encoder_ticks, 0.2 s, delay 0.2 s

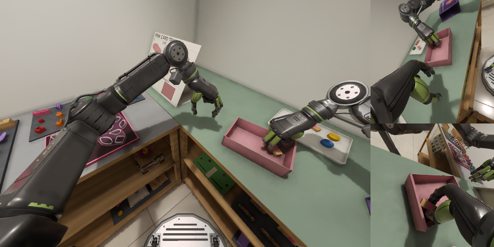R joints 66 78 -56 104 122 -89 -70, 364 -329 826, 1 0 -100, -12 99 0, 20, tips 15 30 124, 23 64 125, 6 65 125, -10 43 56, -22 42 51. L joints 85 10 -62 75 100 -83 -33, 472 -77 896, -2 -2 -100, 13 99 -2, 56, tips 15 -11 125, 24 -82 125, 7 -83 125, -10 -40 66, -22 -39 60. Torso joints 232. Base. Head 0 45. Camera 103 -3 1203, 71 0 -71, 0 -100 0
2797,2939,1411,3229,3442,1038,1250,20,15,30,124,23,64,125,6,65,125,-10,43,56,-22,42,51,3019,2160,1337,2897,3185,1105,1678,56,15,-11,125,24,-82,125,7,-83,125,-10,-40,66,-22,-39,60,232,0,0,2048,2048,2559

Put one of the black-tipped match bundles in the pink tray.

2824,2947,1361,3231,3446,1060,1235,5,16,39,121,23,59,124,6,60,124,-10,43,56,-22,42,51,3020,2160,1338,2897,3186,1105,1678,56,15,-11,125,24,-83,125,7,-82,125,-10,-41,66,-21,-39,59,231,0,0,2048,2048,2559
